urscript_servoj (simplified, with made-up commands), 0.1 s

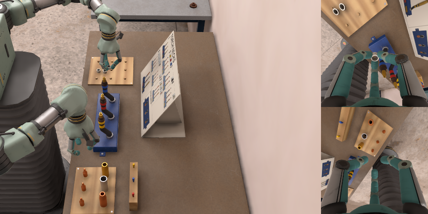R joints 111 63 -100 114 -116 116 11, 423 -337 259, 0 0 -100, -100 0 0, 34, tips 0 -26 147, 22 13 146, -22 13 146. L joints 91 41 -89 104 -119 107 24, 481 183 179, -5 -8 -100, 100 -7 -4, 14, tips 0 16 146, 12 -7 145, -13 -7 146. Torso joints 338. Base. Camera 627 -1221 1375, 5 69 -72, 100 -3 3
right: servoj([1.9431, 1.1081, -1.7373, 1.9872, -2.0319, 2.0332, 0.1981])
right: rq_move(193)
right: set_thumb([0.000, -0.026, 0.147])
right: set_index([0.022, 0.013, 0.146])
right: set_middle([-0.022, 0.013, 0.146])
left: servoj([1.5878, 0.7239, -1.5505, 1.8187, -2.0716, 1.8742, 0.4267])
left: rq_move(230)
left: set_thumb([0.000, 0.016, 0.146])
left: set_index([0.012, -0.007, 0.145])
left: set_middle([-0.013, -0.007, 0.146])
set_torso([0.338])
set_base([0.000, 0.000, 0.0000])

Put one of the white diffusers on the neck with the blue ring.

right: set_thumb([0.000, -0.025, 0.146])
right: set_index([0.022, 0.012, 0.146])
left: servoj([1.6064, 0.6355, -1.4879, 1.8155, -2.0233, 1.9104, 0.5462])
left: rq_move(254)
left: set_thumb([0.000, 0.009, 0.143])
left: set_index([0.001, -0.001, 0.140])
left: set_middle([-0.002, -0.001, 0.140])
